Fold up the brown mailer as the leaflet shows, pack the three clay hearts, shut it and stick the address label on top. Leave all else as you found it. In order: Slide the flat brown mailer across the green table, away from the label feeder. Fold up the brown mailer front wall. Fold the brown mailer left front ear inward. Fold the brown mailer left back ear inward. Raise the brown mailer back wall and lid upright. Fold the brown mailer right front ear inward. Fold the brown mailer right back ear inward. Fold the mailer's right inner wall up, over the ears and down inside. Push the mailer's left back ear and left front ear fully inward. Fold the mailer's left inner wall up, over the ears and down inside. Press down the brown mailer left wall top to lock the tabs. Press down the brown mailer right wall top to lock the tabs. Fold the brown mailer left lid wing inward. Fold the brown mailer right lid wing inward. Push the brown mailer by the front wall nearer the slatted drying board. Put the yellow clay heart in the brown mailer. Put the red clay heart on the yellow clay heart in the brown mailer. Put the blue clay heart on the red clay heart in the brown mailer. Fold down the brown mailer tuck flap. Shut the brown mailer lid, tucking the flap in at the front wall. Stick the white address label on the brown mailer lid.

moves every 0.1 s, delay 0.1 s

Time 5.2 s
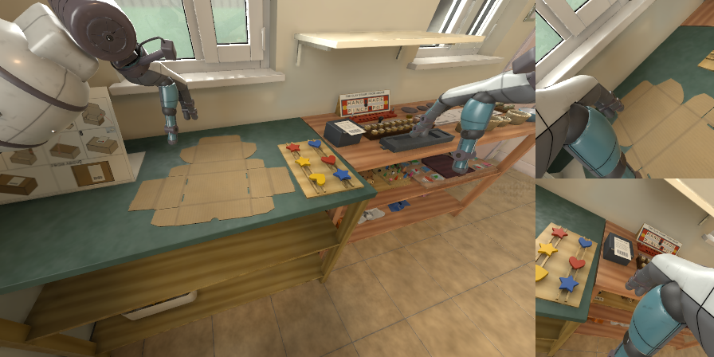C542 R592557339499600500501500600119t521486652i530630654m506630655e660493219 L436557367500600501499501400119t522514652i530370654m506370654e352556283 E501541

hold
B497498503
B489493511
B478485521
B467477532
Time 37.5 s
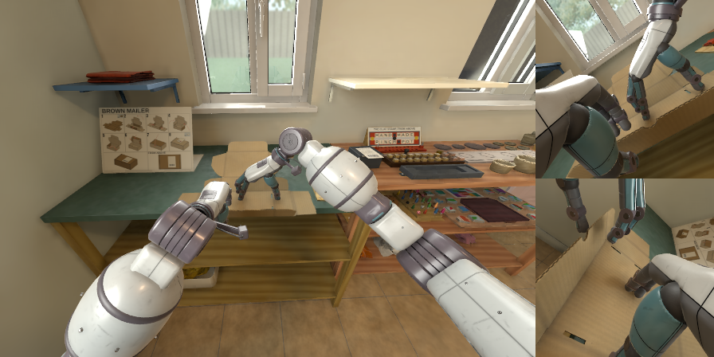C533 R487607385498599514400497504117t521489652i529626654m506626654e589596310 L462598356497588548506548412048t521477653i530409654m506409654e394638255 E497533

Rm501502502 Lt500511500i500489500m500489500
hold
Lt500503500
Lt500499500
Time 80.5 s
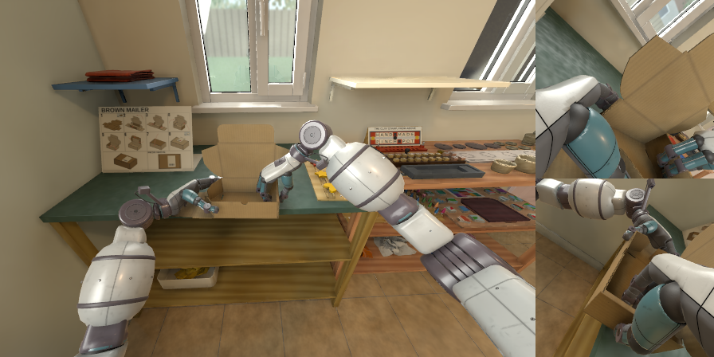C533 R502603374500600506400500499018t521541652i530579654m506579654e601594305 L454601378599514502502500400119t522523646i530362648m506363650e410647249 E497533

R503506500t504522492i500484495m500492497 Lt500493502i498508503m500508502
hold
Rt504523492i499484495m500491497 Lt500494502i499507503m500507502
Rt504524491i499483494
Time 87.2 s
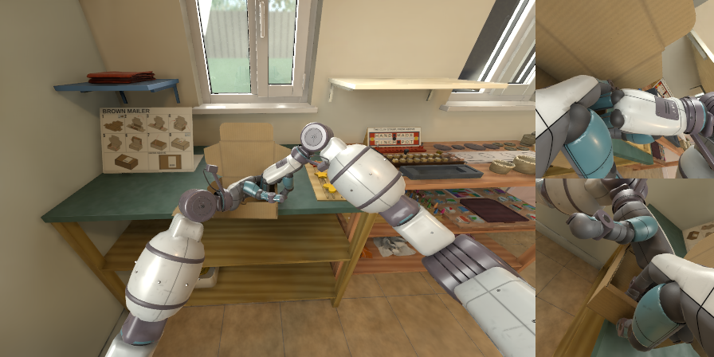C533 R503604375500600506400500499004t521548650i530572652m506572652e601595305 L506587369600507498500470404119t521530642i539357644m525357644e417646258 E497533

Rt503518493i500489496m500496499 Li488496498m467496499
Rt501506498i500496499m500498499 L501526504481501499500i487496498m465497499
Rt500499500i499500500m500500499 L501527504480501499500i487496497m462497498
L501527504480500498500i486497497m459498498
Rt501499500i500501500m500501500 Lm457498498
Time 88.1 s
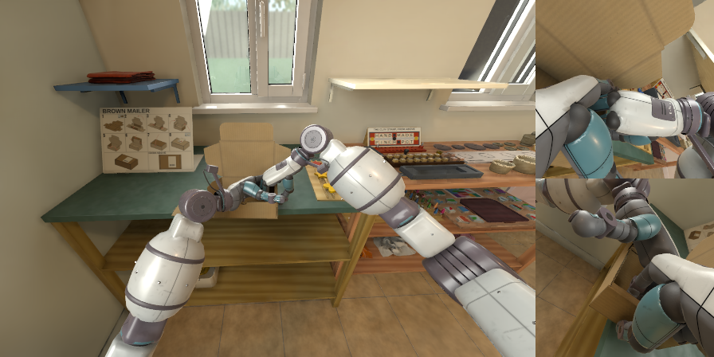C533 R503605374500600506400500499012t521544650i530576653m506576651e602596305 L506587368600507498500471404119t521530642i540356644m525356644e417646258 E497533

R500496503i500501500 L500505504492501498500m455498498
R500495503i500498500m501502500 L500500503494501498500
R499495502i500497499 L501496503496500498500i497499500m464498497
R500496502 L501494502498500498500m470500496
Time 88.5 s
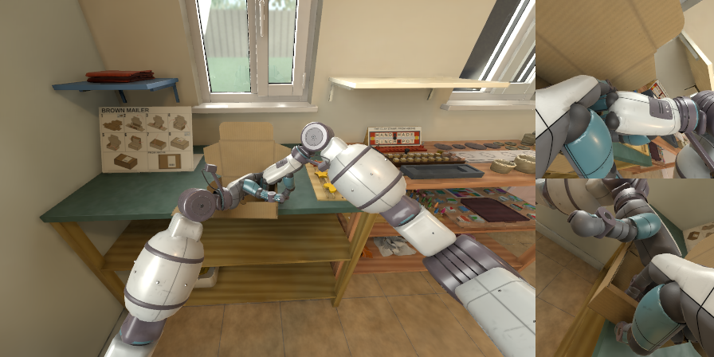C533 R503603374500600506400500499015t521542650i529577653m507578651e601594305 L506583368600507498499477403119t521530642i535355643m506354645e417645258 E497533

Ri500499500 L500490502i498500500m478501496
L499486501i498500500m486501497
Ri500499500m499499500 L499490500i498500500m494500498
Rm499498500 L499496500m502500500
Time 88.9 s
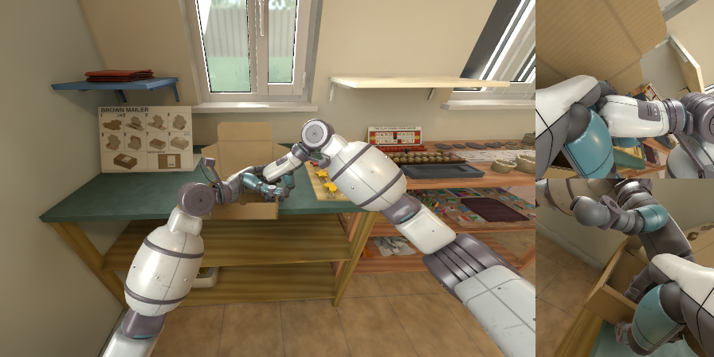C533 R503602374500600505400500499014t521542650i529575652m507578651e601594304 L506577368600505497498476403119t521530642i532354643m484354641e417643260 E497533

Li499500500m512500502
L500500500499500500500i499500500m516500503
Lm515500502
hold
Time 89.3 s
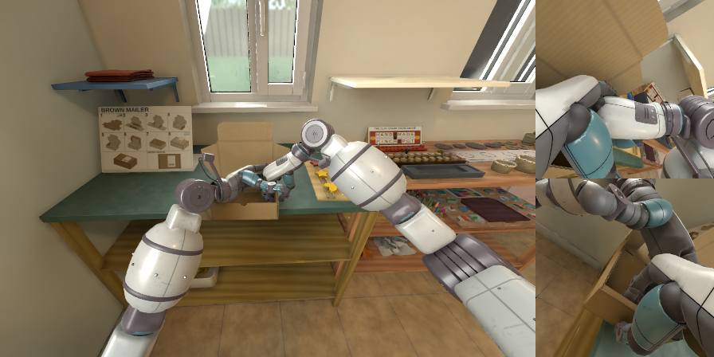C533 R503602374500600505400500499013t521542650i529575652m506577651e601594304 L506577368600505497499475403119t521530642i531354643m498353644e417643261 E497533

Li499500500m505500500
Rt500501500
R500500499 Lm502500500
R500499498
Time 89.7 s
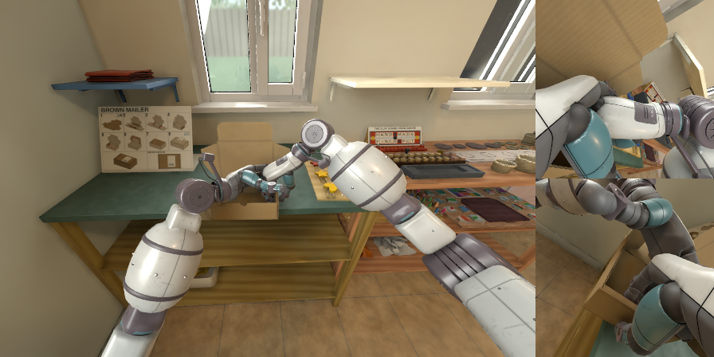C533 R503602374500600505400500499013t521543650i529575652m506577651e601594304 L506577368600505497499475403119t521530642i530354643m505353644e417643261 E497533

hold
hold
hold
Rt500493501i500505501m500505501
Rt500490502i500508502m500507502
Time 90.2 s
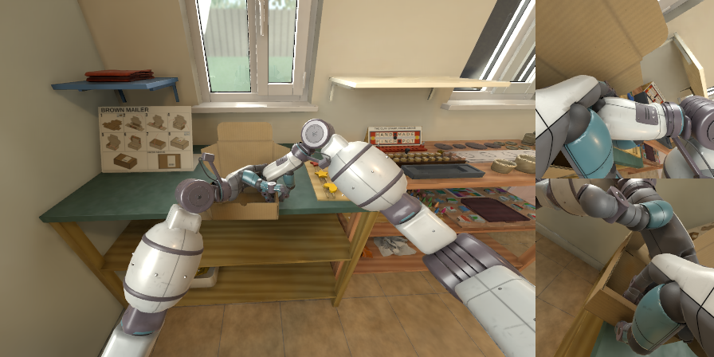C533 R503602373500600505400500499015t521542651i529576652m506578652e601594304 L506577368600505497499475403119t521530642i530354643m506353644e417643261 E497533

Rt500490503i500508502
Rt500494502m500504502
Rt500497501i500503500
hold
hold
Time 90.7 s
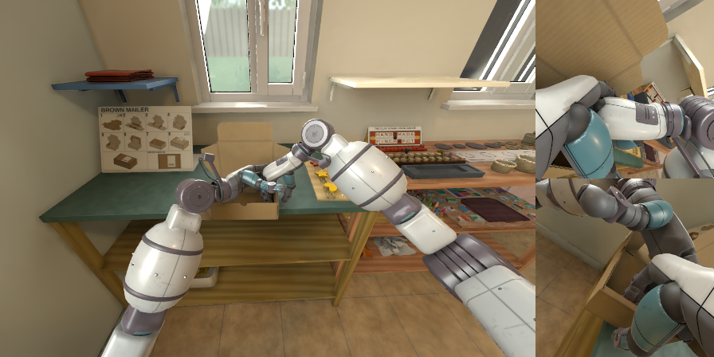C533 R503602373500600505400500499033t521531653i530585654m506584654e601594304 L506577368600505497499475403119t521530642i530354643m506353644e417643261 E497533

Rt500499500
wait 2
Rt500497500i500503500m500504500 L475496496500498500500t500497502i500504503m500504503
Rt500493500i500507500m500507500 L450493492500496500500t500493504i500507505m500507505
R497500500502500500500t501490500i500509500m500510500 L435494491501497502500t500490506i500510507m500510507
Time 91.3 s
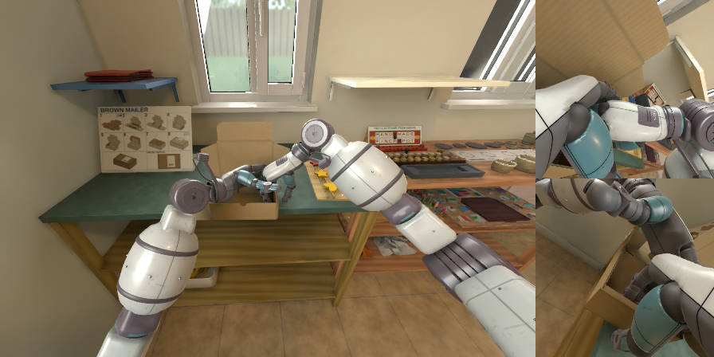C533 R503602373500600505400500499040t521528653i530588654m506588654e601594304 L496576366600505500502475403119t521527644i530357646m506357647e411643258 E497533

R495500500504500499500t501489500i500510500m500511500 L435499493503500505500t500491506i500511507m500511507
R495500500504501499500t500489500i500511500m500511500 L437505500506502513500i500511506m500511506
R495500501504501499500t500489500i500511500m500511500 L439508506509503520500t501495503i500511504m500511503e449475498
R495500500505501499500t500489500i500511500m500511500 L439509510511504524500t501493503i500511502m500511501
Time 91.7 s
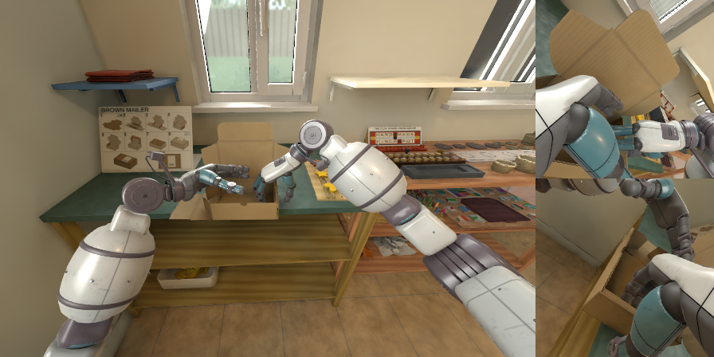C533 R501602374501599511400501500068t521514653i530602654m506602654e601594304 L470577366598522500504483402119t521518650i530371654m506371655e391636254 E497533

R496501500505500499500t500489500i500511500m500511500 L439511510512504525500t500491503i500510501m500510500
R496500500505500499500t500489500i500511500m500510500 L440512510511503522500t500490502i500509500m500510500
R495500501505500499500t500489500i500510500m500510500e502498500 L442516509508502518500t500490501i500509500m500510500
R495500500504501499500t500489500i500510500m500511500 L449524511505501511500t500491500i500510500m500511500
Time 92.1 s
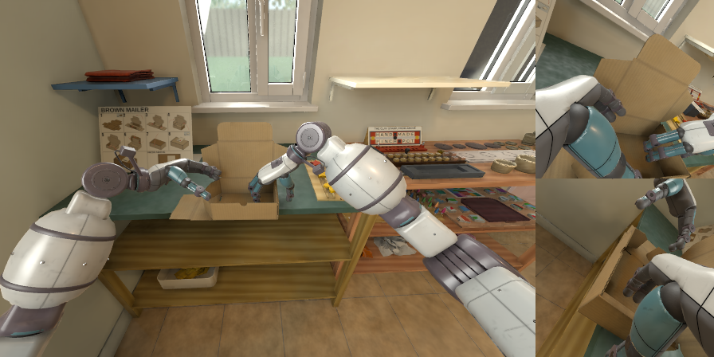C533 R500602374502598518400502500096t521500653i530616654m506616654e602594304 L445584369586551501502499400101t522506653i530385655m506385655e374625252 E497533

R496500500504501499500t500490499i500509500m500510500 L458532512t500491500i500510500m500511500
R495500500504501499500i500506500 L477541512500500501500t500490500i500510500m500511500
R495500501505500499500t500497500 L494541510t500489500i500510500m500511500
R495500500505500499500 L502527506t500489500i500510500m500505500
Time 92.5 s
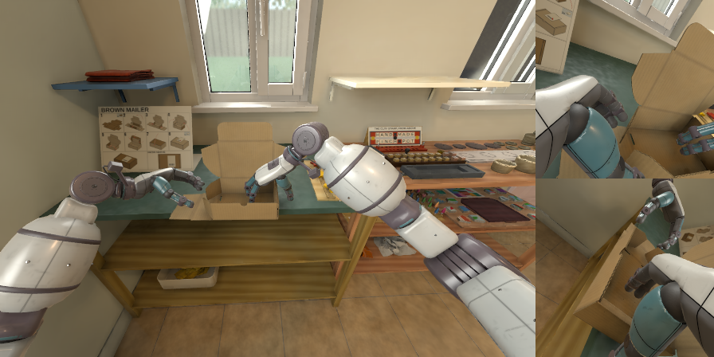C533 R498601374504597524400504502116t521490653i530626654m506626655e602594304 L433599374584554502502500400075t522493653i530398655m506399655e373626247 E497533

R496500500505500500500 L502511502t500489500i500505500m500505500
R496500500504501500500 Lt500490500i500504500m500504500
R496500500504501499500 Lt500495499i500505499m500504499
R495500500505501499500 Lt500501500i500501500m500501500
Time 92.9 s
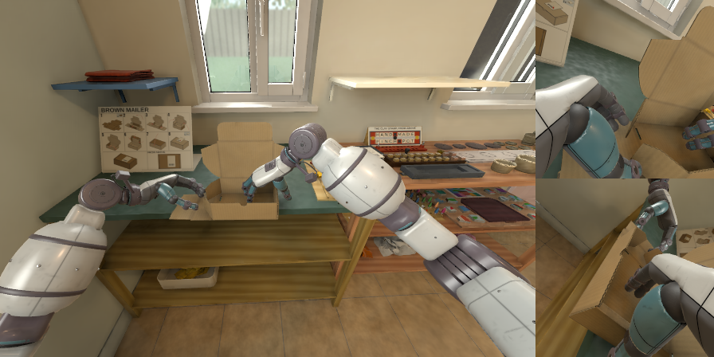C533 R496602375505595530400505503116t521490653i530626654m506626655e602595304 L433602375584554502502500400056t522481653i530405655m506404654e373627246 E497533

R495501500505500499500 Lt499500500
R498507500503501498500 Lt500496500i500501500m500501500
R502513500501501497500 Lt501485499i500509499m500505499
R503517500500501496500 Lt500498500i500499500m499500500
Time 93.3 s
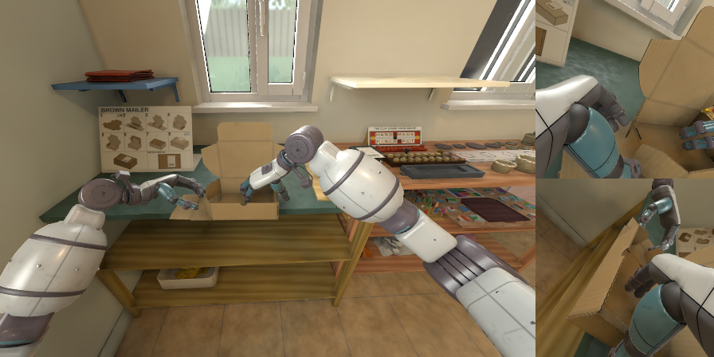C533 R495604375508594534400507505116t521490653i530626654m506626655e602595303 L433602375584554502502500400049t522477653i530408654m506406654e373627246 E497533

R504517501500501496500 L502500500m500499500
R504521501499502495500 L511502501
R504526502499502494500 L521506503
R502526503499502493500i504495502 L527506504
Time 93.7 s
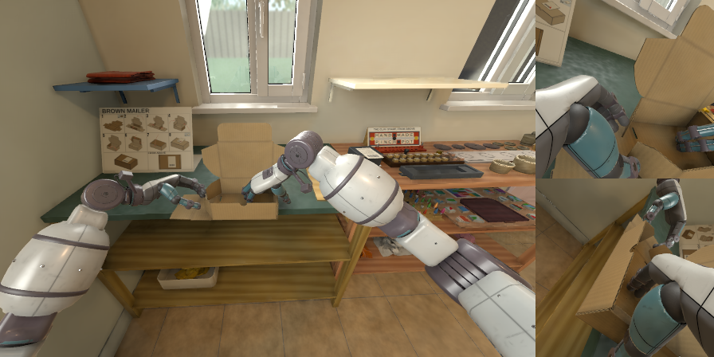C533 R496606375508593535400507505118t521490653i526631653m506626655e603597303 L438602375584554502502501400053t521479653i530405655m506405654e375629248 E497533

R501525504i504494503 L527505505
R500524505i505492503 L527504505
Ri505491503 L527503506
Ri506491503 L528503505i500501500
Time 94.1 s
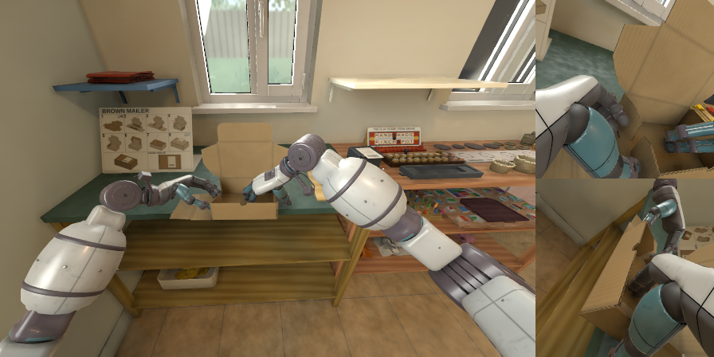C533 R496607375506593535400505505117t521490653i525629653m506625654e604598302 L449603376584555502502501400054t520479653i530405655m506405654e379631251 E497533

Ri507492503m500501500 L529503505
L529503505t501501500i501500500
Ri508492503 L526502504e516506508
L517502501t502502500
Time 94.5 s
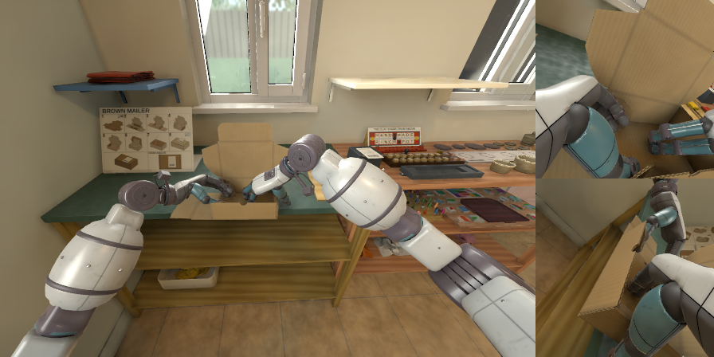C533 R496607375506593535400504506117t521490653i525628654m506626654e604598302 L460603377584554502502501400053t521479653i530405655m506406654e385633255 E497533

Ri509491502 L506503499m500499501
Ri509490502 L500503498i499500500m500498501
Ri510490502 L496503498
Ri510491502 L481503500t500501501
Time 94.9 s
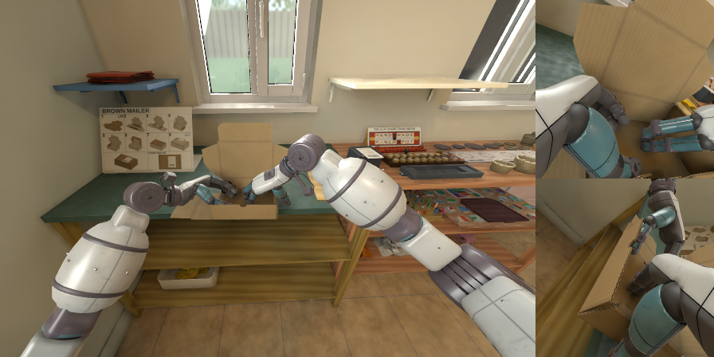C533 R496607375506593535400504506117t521490653i527628654m506626654e604598302 L461603375584554502502501400053t523478653i530405655m506405655e385634253 E497533

Ri511493501 L463503502
Ri511493501 L452502503t499501500
Ri512493501 L450501504
Ri511490503 L447498503501500500500t499500500
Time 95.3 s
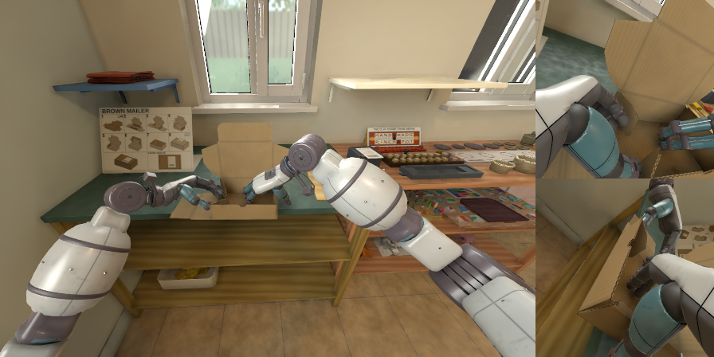C533 R496606376506593535400503507119t521490653i528632652m506626654e604598302 L445602375584554502502501400055t522480653i529405655m506404655e378630249 E497533

Ri511488504 L445495501503502501500t499500500m500501500
Ri511486504 L456494495512506504500
Ri511485505 L472495489520509506500
Ri510484505 L487498485525511507500
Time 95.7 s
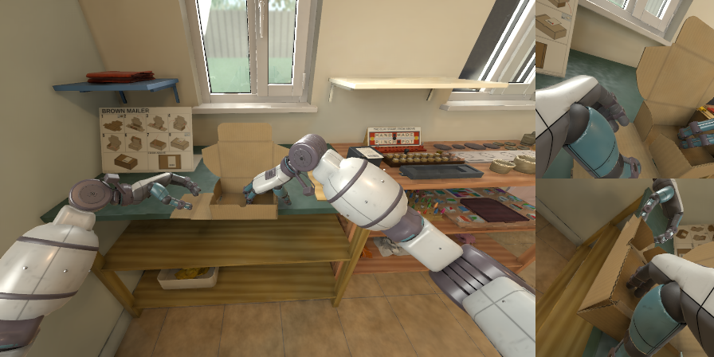C533 R496606376505593535400503507118t521490653i530631653m506626654e604598301 L426599371581559507492521403054t521480654i529405655m506405655e371628243 E497533

Ri510484505 L493499485526512507500
Ri510483505 L495500485526512507500e512515488
Ri510482505 L495500486526512506500
Ri510482505 L495500485525512506500
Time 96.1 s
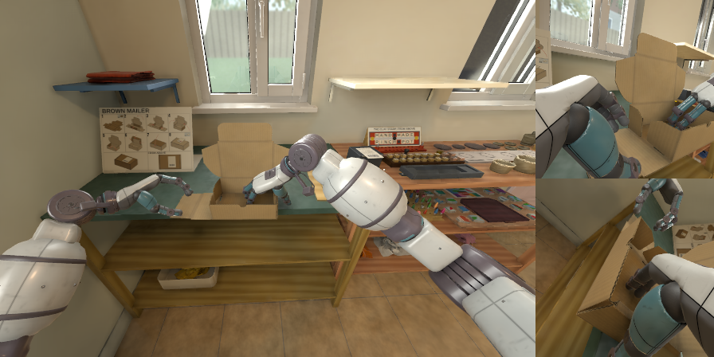C533 R496606376505593535400503508118t521490653i529630653m506626654e604598301 L424598365576563516475551417054t521480654i529405655m506405655e375633238 E497533

Ri510481504 L495501485525512507500
Ri510481504 L495501485525512507500
Ri510481504 L495501485526512507500
Ri509480504 L495503485526513507500
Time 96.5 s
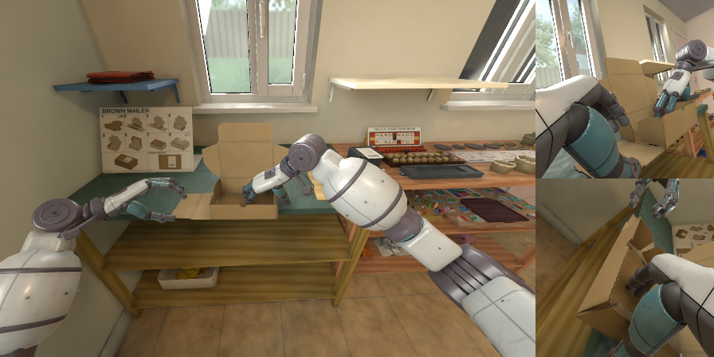C533 R496606376505593535400503508117t521490653i530629654m506626654e604598301 L421597357573562529455575451054t521480654i529405655m506405655e380638235 E497533

Ri509479504 L496509486524512507500
L497529491517509505500
Ri509478505 L498546496510506503500
L500538500
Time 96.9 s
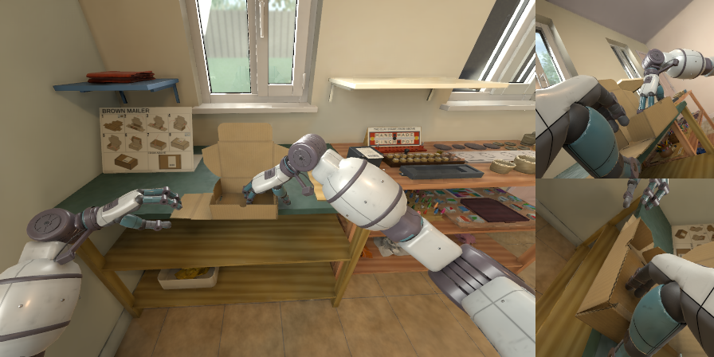C533 R496606376505593535400503508117t521490653i530629654m506626654e604599302 L420606353572560535446580474054t521480654i529405655m506405655e385642232 E497533

Ri509477505 L501517502
hold
hold
Ri509476505
hold
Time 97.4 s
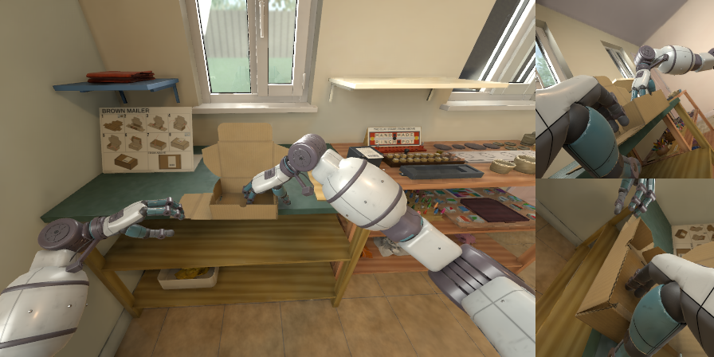C533 R496606376505593535400503508117t521490653i530628654m506626654e604598301 L420610353572560534446580475054t521480654i529405655m506405655e386643232 E497533

Ri508476504 L500503503
Ri508475504 L500504504
hold
L500503504
Ri508475504
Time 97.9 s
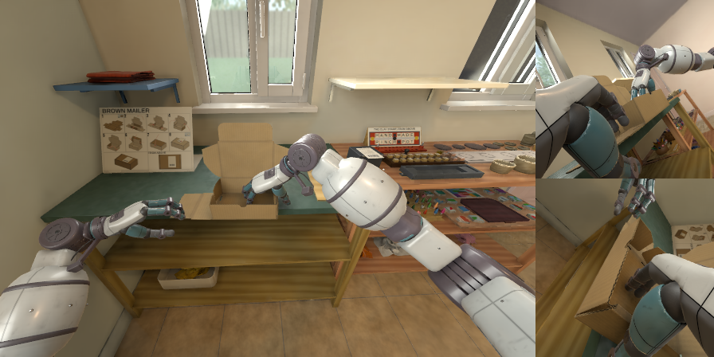C533 R496606376505593535400503508116t521490653i530627654m506626654e604599302 L421611353572560534446580475054t521480654i529405655m506405655e387643232 E497533

hold
Ri508474505 L500503504t500497500i500502500m500503500
L499503510t500494500i500505500m500506500
L499503516500501500500
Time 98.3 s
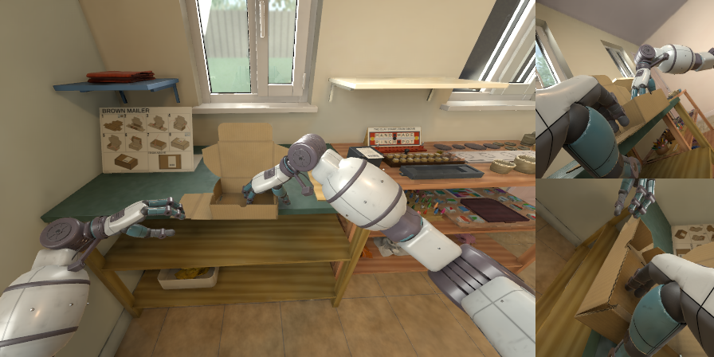C533 R496606376505593535400503508116t521490653i530627654m506626654e604599302 L420611355572560534446580475047t521476654i529408655m506409655e387643233 E497533

L499502519t500495500i500505500m500506500
Ri508473504 L499502519t500495500i500505500
L498502519t500496499i500503500m500502499
L499499517499500501500t501488497i500508498m500504498
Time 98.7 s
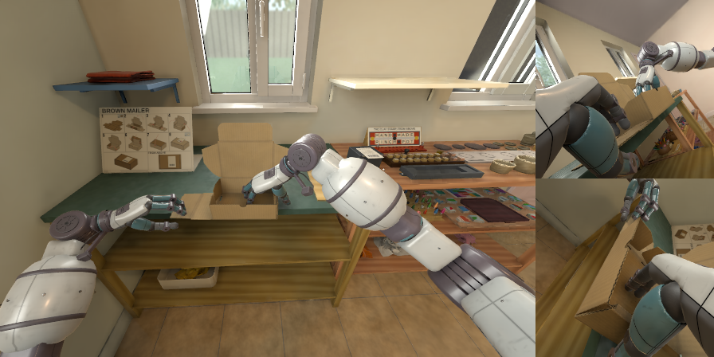C533 R496606376505593535400503508116t521490653i530627654m506626654e604599302 L420611361573560534445580476037t522471653i529413655m506414655e387641240 E497533

L502483512497500506500t500498500i500501500m500501500
Ri508473504 L506467507495500511500t499502501m500499501
L511458505494500514500t499505501m500498501
L516460504493500515500t499503500
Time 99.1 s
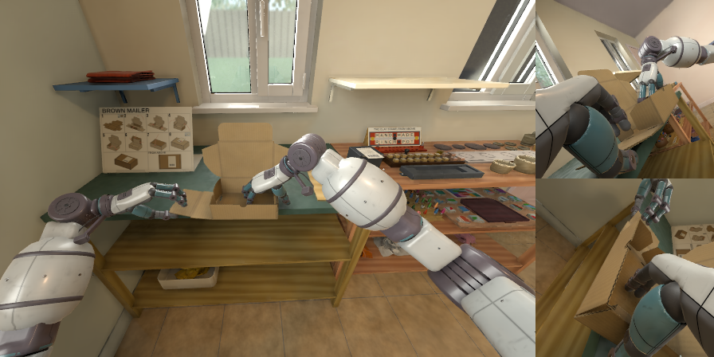C533 R496606376505593535400502508116t521490653i530626654m506626654e604599302 L422599364564571530436571471035t521470653i529415654m506414655e379633247 E497533

L522462504493500516500
L527465504493500515500
L531469505494500513500
L534474505495500511500t501498500
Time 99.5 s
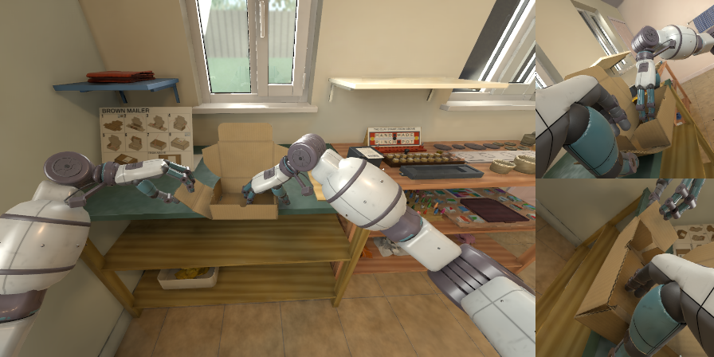C533 R496606376505593535400502508116t521490653i530626654m506626654e604599302 L431585364547585522422552465038t521473653i529415655m506414655e371619258 E497533

L538479504496500509500
L540483503496500508500t501497500
L542488504497500506500
L534494503498500504500t501497500
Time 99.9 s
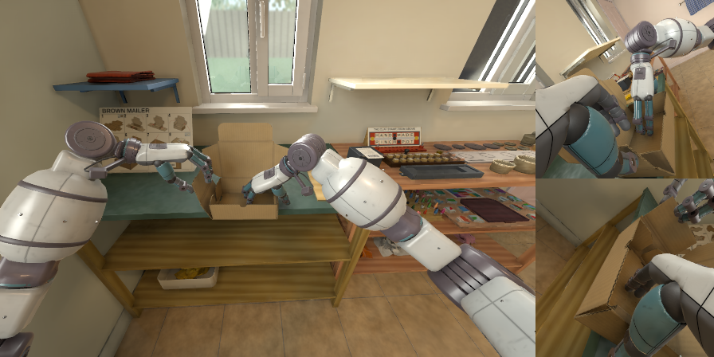C533 R496606376505593535400502508116t521490653i530626654m506626654e604599302 L447577365536592517417540462037t521472653i529415655m506414655e373611271 E497533

Ri508472505 L499505503500500499500
L462515502503500493500
L443525501505500488500t500498500e490525461
L443529502505500487500e495527462
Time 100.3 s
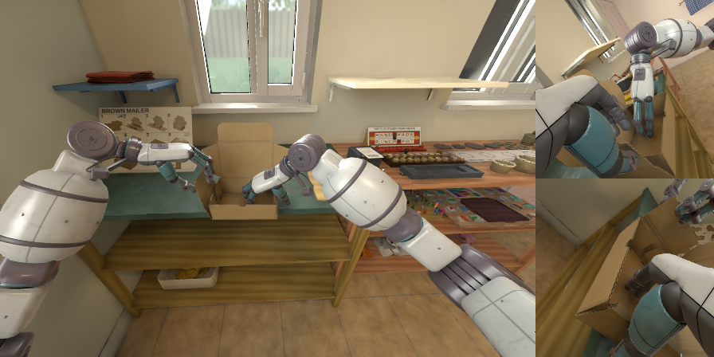C533 R496606376505593535400503508115t521490653i530625655m506626654e604599302 L436582364545587521421549464035t522469653i529414655m506414655e372615264 E497533

L445524505504500490500
Ri508473504 L444513509502500494500t500501500
L442503511501500497500
L446503513502501498500
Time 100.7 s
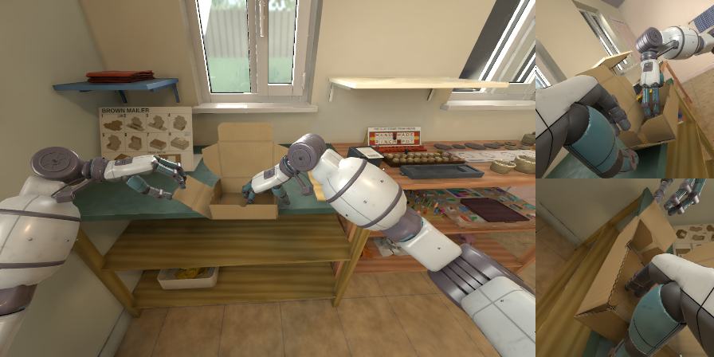C533 R496606376505593535400502508116t521490653i530626655m506626654e604598302 L416585366552582524425557467035t522469654i529414655m506414655e368618256 E497533

Ri507472504 L464522515506504497500t500501500
Ri508473503 L483540516510507496500
Ri508474503 L495534511507505497500
L499514506
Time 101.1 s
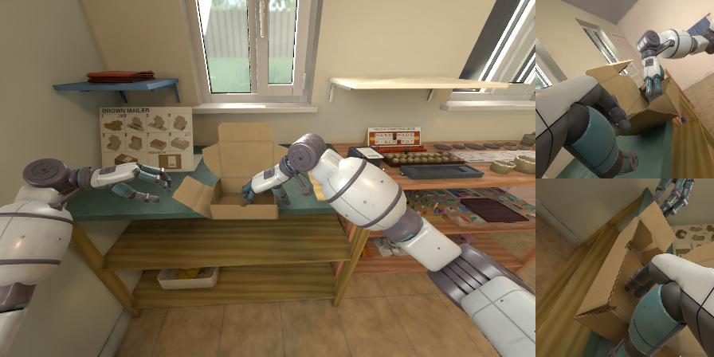C533 R496606376505593535400502508116t521490653i530626654m506626654e604598301 L406595370558576529427564478036t521470654i529414655m506414655e371621256 E497533

hold
hold
Ri507473504 L509507503
L518511503
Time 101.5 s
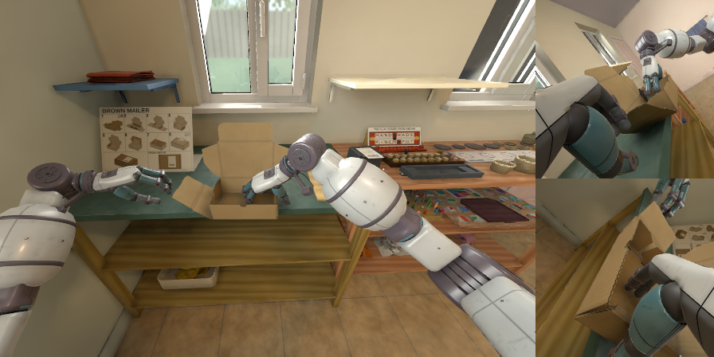C533 R496606376505593535400502508116t521490653i530627654m506626654e604598302 L408596371558576529426564478036t521470654i529414655m506414655e372621256 E497533

Ri507473505 L524514503
L523511503500500499500
L523500503503503494500
Ri507472505 L523487505505507489500
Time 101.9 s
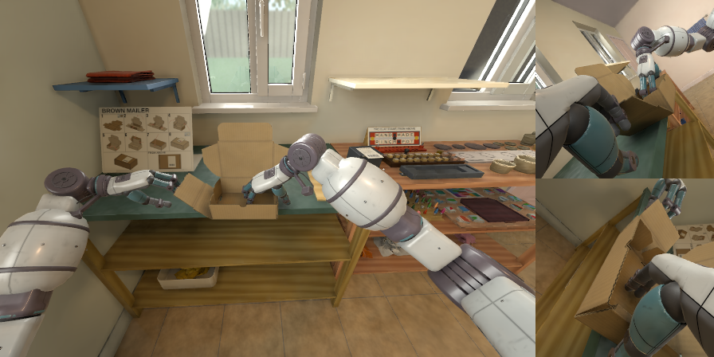C533 R496606376505593535400503508116t521490653i530627655m506626654e604599302 L417598371560574529428566480036t521470654i529414655m506414655e376625256 E497533

L525482506505508489500
Ri507472504 L528482506504508492500
L531485505503508497500
L533487505502507500500
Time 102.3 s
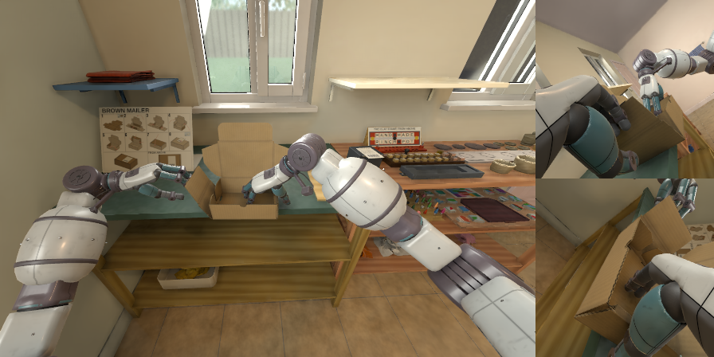C533 R496606376505593535400503508116t521490653i530626655m506626654e604598302 L429589372571565526434575493036t521470654i529414655m506414655e384626264 E497533

L535492505501507501500
L534496506501508502500
L530501506501509502500m500499500
L525505507501510502500i501499500
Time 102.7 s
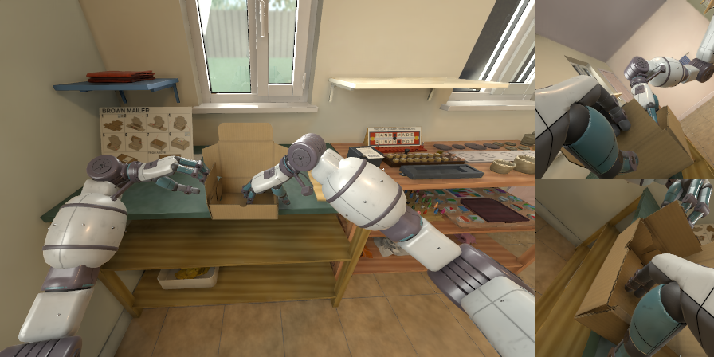C533 R496606376505593535400502508116t521490653i530626655m506626654e604598302 L442586373572566520432573502035t521470654i529415654m506414655e390624271 E497533

L521512506502509503500
L519516506502508505500
L515517504501503512500i500497501
L511514502500499520500
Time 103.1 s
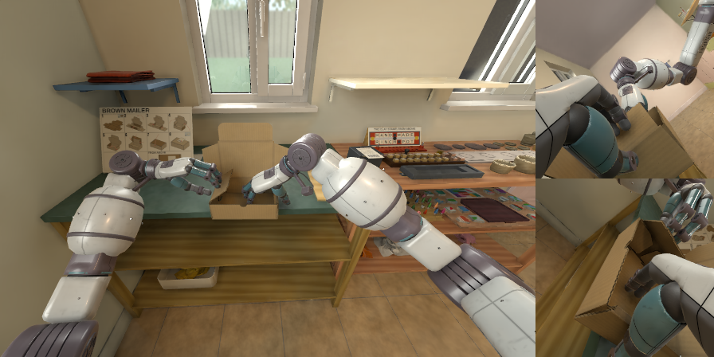C533 R496606376505593535400502508116t521490653i530626655m506626654e604598302 L450591374568572514427567511036t521470654i530414654m506413655e392621277 E497533

L509510501499496524500
L509509502498496524500
L508509502497496522500
L507510502496497520500
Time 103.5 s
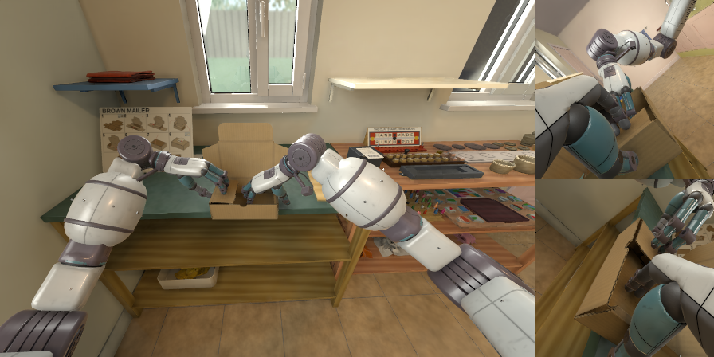C533 R496606376505593535400502508116t521490653i530626655m506626654e604599302 L452594373540590515408540506037t521470654i530412655m506413655e386614280 E497533

Ri507473504 L506511503496497519500i500501500
L506510504496498519500
L506511504495498519500
L505512504495499518500
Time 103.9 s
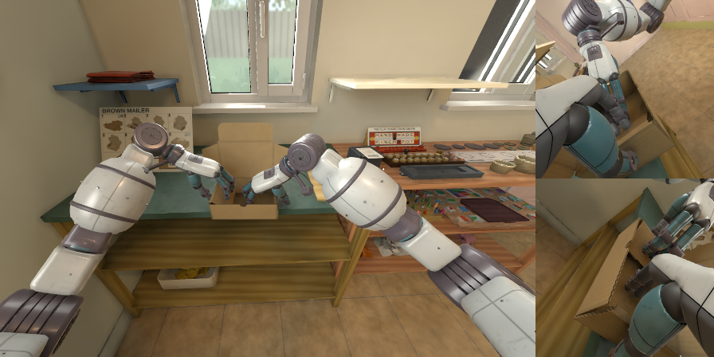C533 R496606376505593535400503508116t521490653i530626655m506626654e604599302 L453597373514599510401514500037t521470653i530413655m506413655e385606286 E497533

L504515504496499513500i500501500
L502517504498499508500m500501500
Ri507473504 L501514503
L500507503499500501500
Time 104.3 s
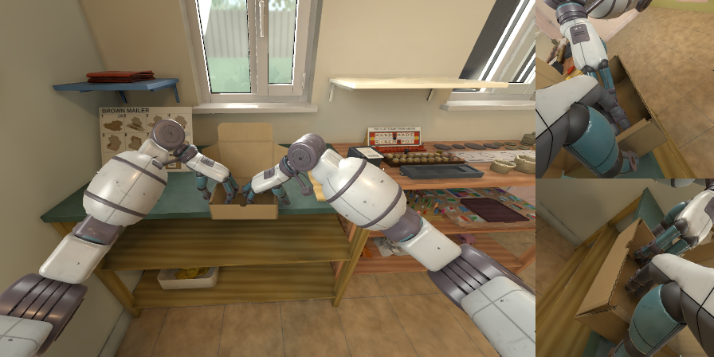C533 R496606376505593535400502508116t521490653i530626655m506626654e604598302 L453602373500600506400500499037t521471654i530414655m506414654e386603288 E497533

Li501501499
hold
hold
Lt500499499
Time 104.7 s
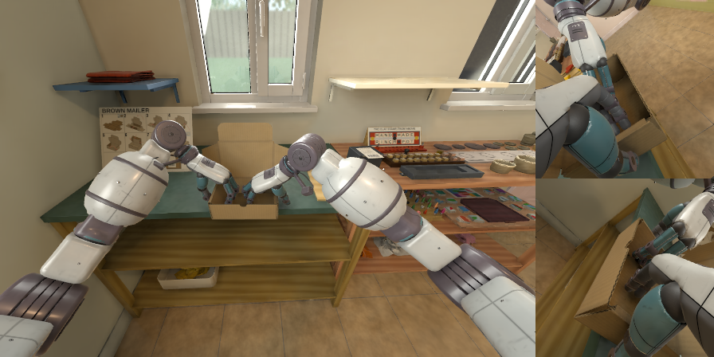C533 R496606376505593535400502508116t521490653i530626655m506626654e604598302 L453602373500600506400500499037t521471654i531414654m506414654e386603288 E497533

Lt500493499i499502500m500502500
L499503504t501481495i499509498m500506498
L497503504t503469491i499517496m500510497
L497503504t503467489i500519494m500510496
L500503503500500500500t502470490i500515495m500508497
